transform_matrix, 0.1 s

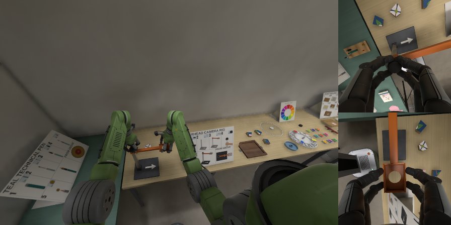R 525 -125 268, 4 26 -97, 99 -16 0, 46, tips 18 -31 146, 18 31 146, -18 31 146, -18 -31 146. L 557 74 295, 1 0 -100, -49 -87 0, 5, tips 18 11 146, 18 -10 146, -18 -12 146, -18 12 146. Base. Camera 116 -26 914, 73 -23 -64, -30 -95 0
right matrix: 0.156 0.987 0.038 0.525 0.953 -0.160 0.257 -0.125 0.259 -0.004 -0.966 0.268; gripper: 0.046; thumb: 0.018 -0.031 0.146; index: 0.018 0.031 0.146; middle: -0.018 0.031 0.146; ring: -0.018 -0.031 0.146
left matrix: 0.874 -0.486 0.006 0.557 -0.486 -0.874 0.002 0.074 0.005 -0.004 -1.000 0.295; gripper: 0.005; thumb: 0.018 0.011 0.146; index: 0.018 -0.010 0.146; middle: -0.018 -0.012 0.146; ring: -0.018 0.012 0.146
base: 0.000 0.000 0.000

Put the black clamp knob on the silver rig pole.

right matrix: 0.157 0.987 0.038 0.525 0.953 -0.161 0.256 -0.125 0.259 -0.004 -0.966 0.268; gripper: 0.031; thumb: 0.018 -0.021 0.144; index: 0.018 0.017 0.143; middle: -0.018 0.018 0.143; ring: -0.018 -0.018 0.143
left matrix: 0.876 -0.483 0.006 0.556 -0.483 -0.876 0.002 0.074 0.004 -0.005 -1.000 0.295; gripper: 0.000; thumb: 0.017 0.005 0.144; index: 0.020 -0.001 0.143; middle: -0.016 -0.004 0.143; ring: -0.016 0.004 0.143
